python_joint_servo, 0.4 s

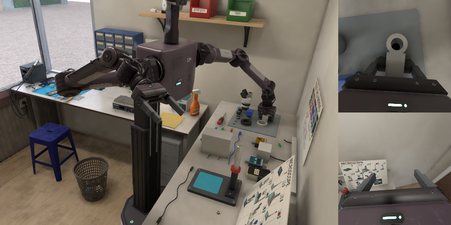R joints 102 128 -62 140 -57 3 -79, 399 -440 528, 90 -6 -42, 2 -98 20, 110. L joints 66 70 -115 50 -42 1 -8, 361 724 26, 0 35 -94, 100 0 0, 80. Torso joints 828. Base. Camera 835 -1000 904, -55 70 -46, 78 63 3
right.servo_j([1.778, 2.241, -1.089, 2.445, -0.998, 0.047, -1.384])
right.gripper.move(0.110)
left.servo_j([1.149, 1.225, -2.012, 0.878, -0.735, 0.021, -0.143])
left.gripper.move(0.080)
torso.move(0.828)
base.move(0.000, 0.000, 0.000)

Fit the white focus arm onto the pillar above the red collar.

right.servo_j([1.780, 2.248, -1.094, 2.445, -0.994, 0.049, -1.389])
left.servo_j([1.256, 1.282, -2.066, 0.982, -0.772, -0.024, -0.144])
left.gripper.move(0.070)
torso.move(0.829)
